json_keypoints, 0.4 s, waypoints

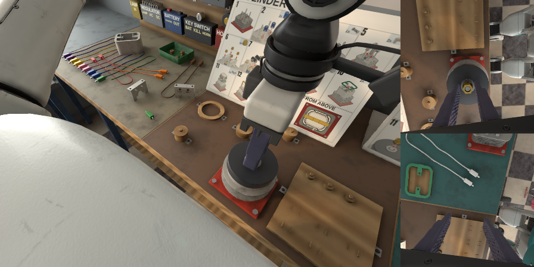R 363 -220 992, 0 0 -100, -100 1 0, 70. L 339 79 968, 0 0 -100, -100 -6 0, 31. Base. Camera 130 47 1253, 50 39 -77, 61 -79 0
{"right": {"points": [363.8, -219.7, 1112.1, 408.3, -220.0, 991.9, 318.6, -219.4, 992.2]}, "left": {"points": [338.3, 79.2, 1088.3, 313.3, 77.5, 968.2, 364.3, 80.5, 968.4]}, "base": [0.0, 0.0, 0.000]}

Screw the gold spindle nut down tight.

{"right": {"points": [363.6, -219.3, 1111.9, 408.1, -219.7, 991.8, 318.4, -219.2, 992.1]}, "left": {"points": [338.9, 79.7, 1088.3, 325.3, 57.6, 968.4, 352.2, 101.0, 968.2]}}
